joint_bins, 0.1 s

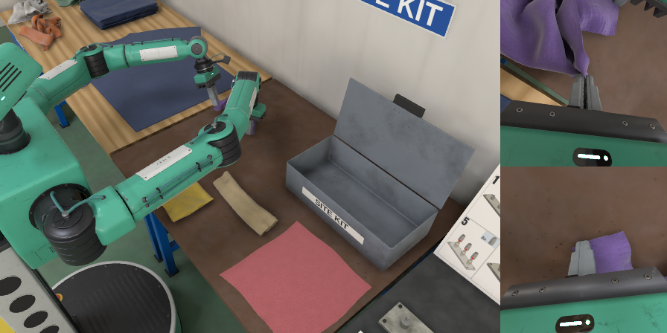R joints 92 -2 -105 43 -78 81 19, 753 18 14, 0 0 -100, -41 91 0, 0. L joints 82 35 -78 70 101 -81 -25, 726 183 61, -1 -41 -91, -85 -48 22, 3. Torso joints 515. Base. Camera 48 -903 1012, 42 56 -71, 78 -62 -2

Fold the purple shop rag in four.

127 128 128 128 128 128 128 0 128 128 128 128 128 128 128 14 128 128 128 128
